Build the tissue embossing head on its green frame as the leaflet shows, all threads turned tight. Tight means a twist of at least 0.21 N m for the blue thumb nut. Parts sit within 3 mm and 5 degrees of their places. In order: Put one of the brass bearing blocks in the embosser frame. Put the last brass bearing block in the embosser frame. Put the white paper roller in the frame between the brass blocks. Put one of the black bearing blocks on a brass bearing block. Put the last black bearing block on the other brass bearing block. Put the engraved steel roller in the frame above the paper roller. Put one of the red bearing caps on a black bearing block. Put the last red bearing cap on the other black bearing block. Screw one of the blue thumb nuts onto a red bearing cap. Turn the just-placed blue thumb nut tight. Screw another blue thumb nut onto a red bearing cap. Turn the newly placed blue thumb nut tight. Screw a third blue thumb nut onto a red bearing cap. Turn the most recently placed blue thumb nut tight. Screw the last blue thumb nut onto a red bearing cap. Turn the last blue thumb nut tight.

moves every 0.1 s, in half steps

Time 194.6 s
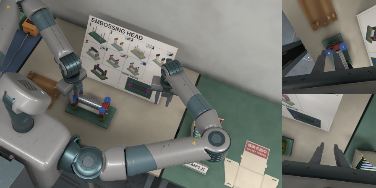C560 R565882459500600500598501482038e597808380 L468880458500600500570500571026e413792519

L496500499500652500500
L496500499500652500500
L496500499500650498500e497524506
L496500499500650498500
L498500500500650498500
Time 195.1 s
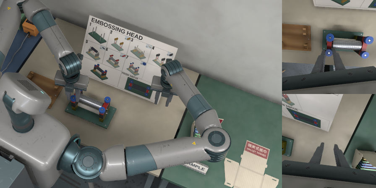C560 R565882459499600500598501482038e597808380 L468880458500600500596500473026e413796520

L498500500500652498500e497522506
L498500500500650498500
L498500500500650498500
L498500500500650498500e497518504
L498500500500652498500
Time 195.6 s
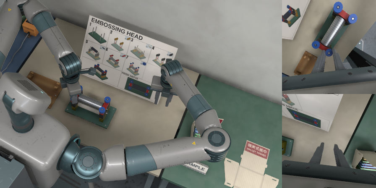C560 R565882459500600500598501482038e597808380 L468880458500600500523500403026e413800521

L498500500500652500500
L498500500500648500500e497520506
L498500500500584500500
L498500500500492500512
L498500500500412500500
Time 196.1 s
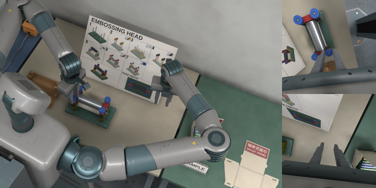C560 R565882459500600500598501482038e597808380 L468881458500600500450500414039e413803521

L496498499500372500500e496488499
L496498497500360500500
L496496497500356500500e496480497
L498498498500356498500
L498498500500354498500e496482497
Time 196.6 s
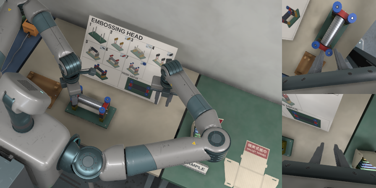C560 R565882459500600500598501482038e597809380 L468880458500600500541500409038e414799521

L498498500500354500500
L498496500498354500500e497480495
L498498500498356500500
L498498500500356500500
L496498499500354500500e496484497
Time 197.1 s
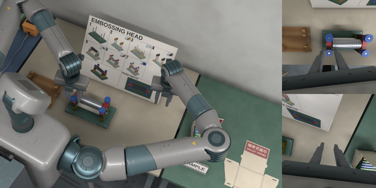C560 R565882459500600500598501482038e597809380 L468880458500600500599500488038e413796520

L496498497500354500500
L496498497500354498500e496482497
L498498498500356498500
L498498500500356500500e496480497
L498498500500358500500
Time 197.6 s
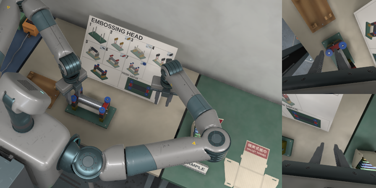C560 R565882459500600500598501482038e597808380 L468880458500600500561500579038e414792519

L498500500500420500500
L498500500500508500462e498502502
L496500499500588500500e495514507
L496498499500628500500
L496498499500642500500e497522507
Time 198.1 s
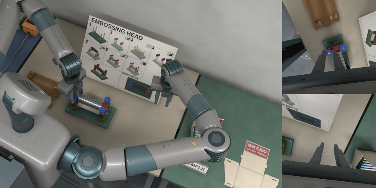C560 R565882459499600500598501482038e597809380 L468880458500600500563500578025e414792519

L496498499500644500500
L496498499500646500500e497518506
L496498499500646500500
L496498499500646500500
L498498500500646500500e497524507
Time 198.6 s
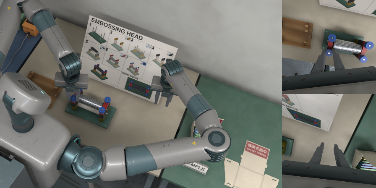C560 R565882459500600500598501482038e597808380 L468880458500600500599500486025e413796520

L498498500500646500500
L498498500500644500500e497518506
L496498499500644500500
L496498499500644500500e497516504
L496498499500646500500
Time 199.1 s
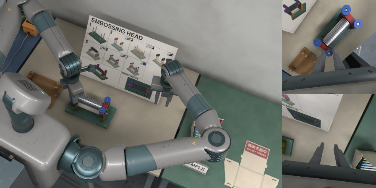C560 R565882459500600500598501482038e597809380 L468880458500600500540500408025e413800521

L496498499500646500500e497516504
L498498500500458500500
hold
hold
hold
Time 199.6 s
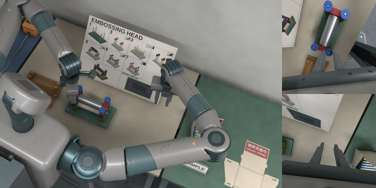C560 R565882459500600500598500482038e597809380 L468880458500600500523500403025e413800521

hold
L498498500500486500513
hold
hold
hold
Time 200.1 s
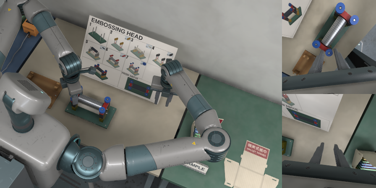C560 R565882459499600500598501482038e597809380 L468880458500600500538500407038e413800521

hold
hold
L496474499
L489448502
L468420510
L443408520
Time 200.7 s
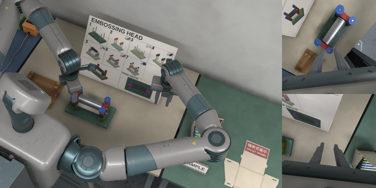C560 R565882459499600500598501482038e597809380 L467874458500600500538500407038e411796521

L423402528e390440502
L415404531e378440497
L421414528e387452495
L435430522
L459456513
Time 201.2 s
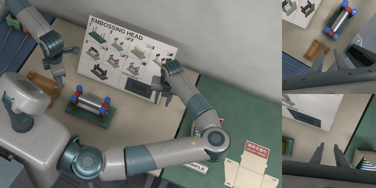C560 R565882459500600500598501482038e597809380 L452856464501600500538500407038e388784520

L478478506
hold
hold
hold
hold
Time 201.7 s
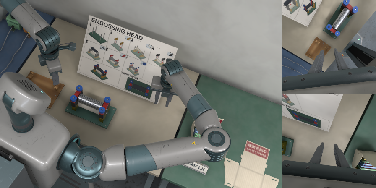C560 R565882459500600500598501482038e597809380 L449853465500600500538500407038e385783520

hold
hold
hold
hold
hold
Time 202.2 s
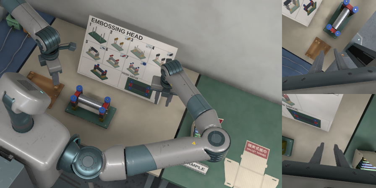C560 R565882459500600500598501482038e597809380 L449853465500600500538500407038e385783520

done
